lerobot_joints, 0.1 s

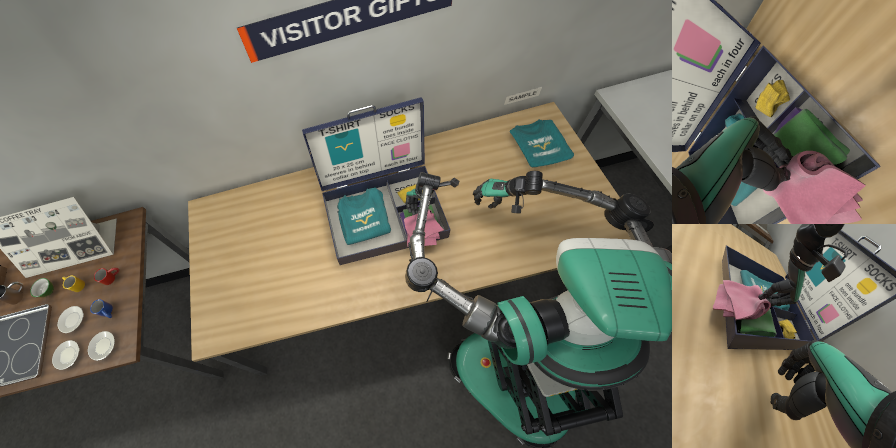R joints 90 22 -66 96 67 -70 18, 554 75 945, 5 7 -100, 63 77 8, 29, tips 15 25 124, 20 69 125, 4 69 125, -13 69 122, -28 71 109. L joints 111 47 -92 74 83 -89 21, 603 306 918, -44 18 -88, -89 2 45, 1, tips 4 -30 125, 21 -44 123, 2 -50 126, -13 -47 121, -28 -49 109. Torso joints 166. Base. Camera -97 583 2270, 48 4 -87, -21 -96 -16
{"right_j1.pos": 90.0, "right_j2.pos": 22.3, "right_j3.pos": -65.7, "right_j4.pos": 95.7, "right_j5.pos": 66.5, "right_j6.pos": -70.0, "right_j7.pos": 18.4, "right_grip.pos": 30, "right_thumb_x.pos": 14.8, "right_thumb_y.pos": 25.2, "right_thumb_z.pos": 124.5, "right_index_x.pos": 20.5, "right_index_y.pos": 68.8, "right_index_z.pos": 125.1, "right_middle_x.pos": 4.2, "right_middle_y.pos": 68.6, "right_middle_z.pos": 124.7, "right_ring_x.pos": -12.7, "right_ring_y.pos": 68.7, "right_ring_z.pos": 121.8, "right_little_x.pos": -27.9, "right_little_y.pos": 70.7, "right_little_z.pos": 108.9, "left_j1.pos": 111.2, "left_j2.pos": 46.8, "left_j3.pos": -92.0, "left_j4.pos": 74.5, "left_j5.pos": 82.5, "left_j6.pos": -89.3, "left_j7.pos": 21.0, "left_grip.pos": 1, "left_thumb_x.pos": 4.5, "left_thumb_y.pos": -30.4, "left_thumb_z.pos": 124.6, "left_index_x.pos": 21.0, "left_index_y.pos": -43.5, "left_index_z.pos": 123.2, "left_middle_x.pos": 1.7, "left_middle_y.pos": -49.7, "left_middle_z.pos": 126.1, "left_ring_x.pos": -12.6, "left_ring_y.pos": -47.3, "left_ring_z.pos": 121.4, "left_little_x.pos": -27.8, "left_little_y.pos": -48.6, "left_little_z.pos": 108.7, "t1.pos": 166.5, "forward.pos": 0.0, "left.pos": 0.0, "turn_left.pos": 0.0}

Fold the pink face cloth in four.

{"right_j1.pos": 90.0, "right_j2.pos": 22.3, "right_j3.pos": -65.7, "right_j4.pos": 95.7, "right_j5.pos": 66.5, "right_j6.pos": -70.0, "right_j7.pos": 18.4, "right_grip.pos": 30, "right_thumb_x.pos": 14.8, "right_thumb_y.pos": 25.3, "right_thumb_z.pos": 124.5, "right_index_x.pos": 20.8, "right_index_y.pos": 69.5, "right_index_z.pos": 125.7, "right_middle_x.pos": 4.2, "right_middle_y.pos": 68.4, "right_middle_z.pos": 124.9, "right_ring_x.pos": -12.8, "right_ring_y.pos": 69.3, "right_ring_z.pos": 121.4, "right_little_x.pos": -27.8, "right_little_y.pos": 70.7, "right_little_z.pos": 108.9, "left_j1.pos": 111.3, "left_j2.pos": 46.9, "left_j3.pos": -92.0, "left_j4.pos": 74.7, "left_j5.pos": 82.4, "left_j6.pos": -89.2, "left_j7.pos": 21.2, "left_grip.pos": 0, "left_thumb_x.pos": 18.8, "left_thumb_y.pos": -69.4, "left_thumb_z.pos": 109.1, "left_index_x.pos": 18.8, "left_index_y.pos": -30.8, "left_index_z.pos": 116.6, "left_middle_x.pos": 5.3, "left_middle_y.pos": -39.1, "left_middle_z.pos": 120.2, "left_ring_x.pos": -12.6, "left_ring_y.pos": -47.1, "left_ring_z.pos": 121.3, "left_little_x.pos": -27.7, "left_little_y.pos": -48.5, "left_little_z.pos": 108.8, "t1.pos": 166.5, "forward.pos": 0.0, "left.pos": 0.0, "turn_left.pos": 0.0}
